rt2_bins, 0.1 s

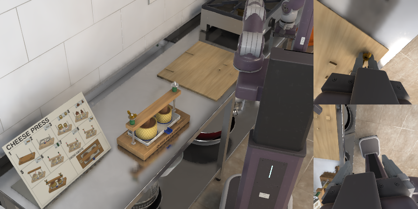R 283 47 299, 0 0 -100, 0 -100 0, 94. L 553 219 24, 0 0 -100, 5 -100 0, 19. Base. Camera -1521 171 1361, 74 21 -64, 27 -96 0

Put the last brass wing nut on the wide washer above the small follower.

0 128 128 128 128 128 128 0 126 129 138 128 128 128 255 128 128 128
